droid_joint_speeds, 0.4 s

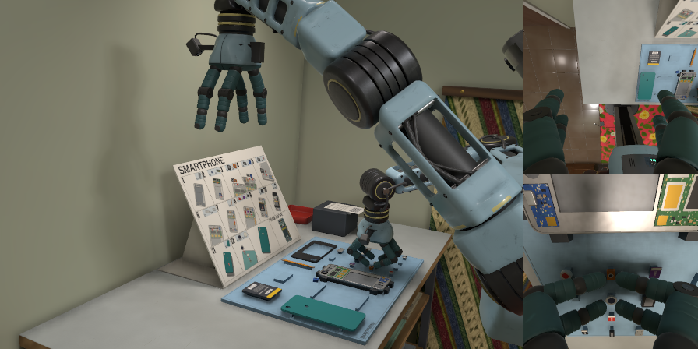R joints 109 75 -123 118 -99 82 -136, 402 -357 16, 0 -17 -99, 100 -1 0, 9, tips 18 -12 109, 19 13 109, -19 13 109, -19 -13 109. L joints 138 6 -127 35 -40 114 -66, 522 152 410, 0 0 -100, 0 -100 0, 112, tips 19 66 131, 19 -66 131, -19 -66 131, -19 66 131. Torso joints 602. Base. Camera 80 869 497, 46 -86 -21, -88 -48 5

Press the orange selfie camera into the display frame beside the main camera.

[0.00, 0.00, 0.00, 0.00, 0.00, 0.00, 0.00, 1.00, 0.000, 0.018, 0.000, 0.000, -0.017, 0.000, 0.000, -0.017, 0.001, 0.000, 0.017, 0.001, 0.00, 0.00, 0.00, 0.00, 0.00, 0.00, 0.00, 0.00, 0.000, 0.000, 0.000, 0.000, 0.000, 0.000, 0.000, 0.000, 0.000, 0.000, 0.000, 0.000, 0.000, 0.000, 0.000, 0.000]
